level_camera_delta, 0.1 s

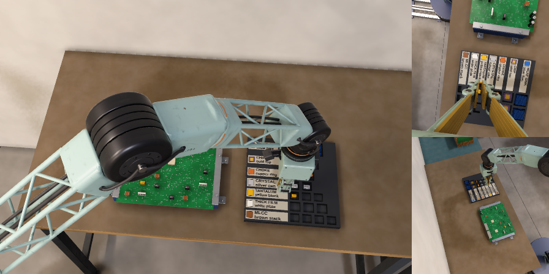R 222 1268 555, -2 100 -1, 8 1 100, 7. Base. Camera 2223, -1 87 49, 100 1 0

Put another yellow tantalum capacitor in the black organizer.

R552505496501500497493 B500500500
